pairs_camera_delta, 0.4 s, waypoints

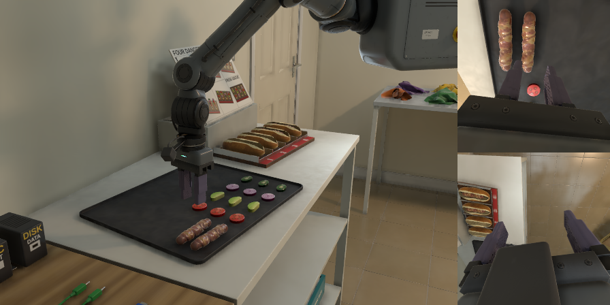R 588 -537 1607, 0 95 32, 97 7 -23, 94. L -85 104 1035, 0 95 32, -76 -21 62, 37. Base. Camera 529, 0 -95 -32

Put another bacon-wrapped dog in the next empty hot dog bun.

R: position x=+0 y=+0 z=+0 | L: position x=-7 y=+21 z=-27 rotation rx=-0.4 ry=-5.8 rz=-2.1 | base forward=+0 left=+0 turn_left=+0.0
